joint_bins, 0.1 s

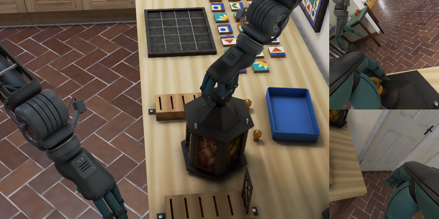R joints -45 15 0 119 13 -35 -4, 265 -260 1005, 1 0 -100, 98 17 1, 96, tips 15 -12 123, 21 106 124, 4 106 125, -13 107 122. L joints 70 50 -136 118 39 -12 -4, 212 132 1032, 1 0 -100, 12 99 0, 50, tips 15 -10 124, 23 -76 125, 6 -74 126, -10 -40 66. Torso joints 701. Base. Camera 733 -498 1752, -55 47 -69, 65 76 0

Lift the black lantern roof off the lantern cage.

128 128 128 128 128 128 128 255 128 128 128 128 128 128 128 128 128 128 128 128 128 128 128 128 128 128 128 25 129 114 123 128 134 126 128 134 125 128 128 126 128 128 128 128
